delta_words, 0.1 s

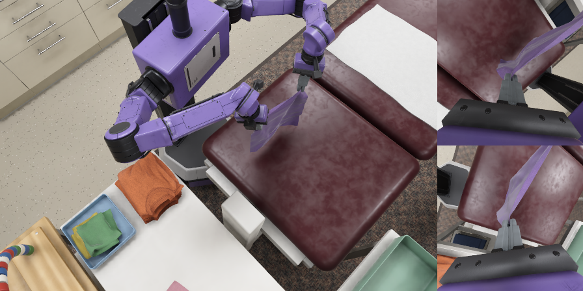R 97 979 496, 28 96 9, 94 -25 -21, 4. L 254 981 645, -9 97 -23, -98 -5 18, 2. Base. Camera 2024, -3 92 40, 100 4 0

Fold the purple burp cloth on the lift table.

R left 10 up 5 away 6 ccw 1 tipleft 1 open 2 L left 5 up 6 away 10 tipnear 1 ccw 7 tipleft 4 close 2 B500500500
